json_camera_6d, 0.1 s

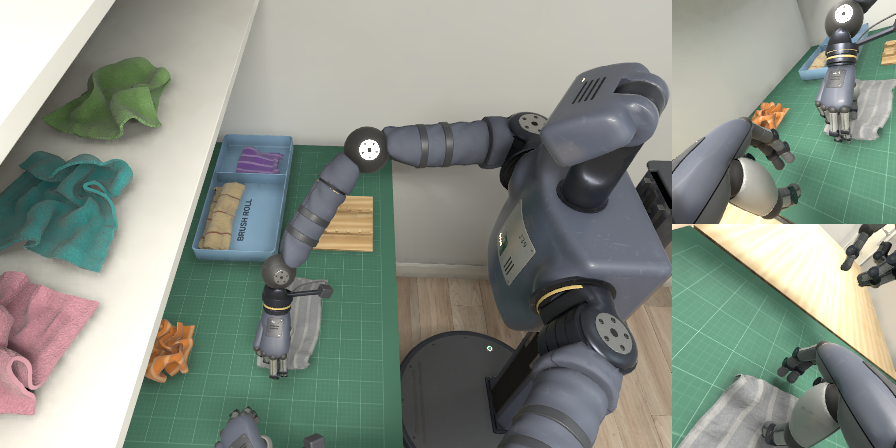R -118 303 1085, 0 62 78, -13 78 -61, 55, tips 15 12 124, 24 82 125, 6 82 125, -10 40 66, -21 39 59. L -142 381 873, 5 35 94, 66 69 -29, 23, tips 15 -27 124, 24 -66 125, 6 -66 125, -10 -40 66, -22 -39 60. Base. Camera 1840, 0 -63 -78
{"right": {"position": [-0.118, 0.303, 1.085], "rotation": [0.991, 0.103, -0.082, -0.132, 0.778, -0.615], "gripper": 0.055, "thumb": [0.015, 0.012, 0.124], "index": [0.024, 0.082, 0.125], "middle": [0.006, 0.082, 0.125], "ring": [-0.010, 0.040, 0.066], "little": [-0.021, 0.039, 0.059]}, "left": {"position": [-0.142, 0.381, 0.873], "rotation": [0.747, -0.637, 0.192, 0.663, 0.689, -0.293], "gripper": 0.023, "thumb": [0.015, -0.027, 0.124], "index": [0.024, -0.066, 0.125], "middle": [0.006, -0.066, 0.125], "ring": [-0.010, -0.040, 0.066], "little": [-0.022, -0.039, 0.060]}, "base": [0.000, 0.000, 0.000]}

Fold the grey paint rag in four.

{"right": {"position": [-0.119, 0.306, 1.088], "rotation": [0.991, 0.105, -0.080, -0.132, 0.779, -0.613], "gripper": 0.056, "thumb": [0.015, 0.011, 0.124], "index": [0.024, 0.083, 0.125], "middle": [0.007, 0.082, 0.125], "ring": [-0.010, 0.040, 0.067], "little": [-0.021, 0.039, 0.059]}, "left": {"position": [-0.142, 0.381, 0.873], "rotation": [0.747, -0.636, 0.192, 0.663, 0.689, -0.293], "gripper": 0.023, "thumb": [0.015, -0.027, 0.124], "index": [0.024, -0.066, 0.125], "middle": [0.006, -0.066, 0.125], "ring": [-0.010, -0.040, 0.066], "little": [-0.021, -0.039, 0.059]}, "base": [0.000, 0.000, 0.000]}
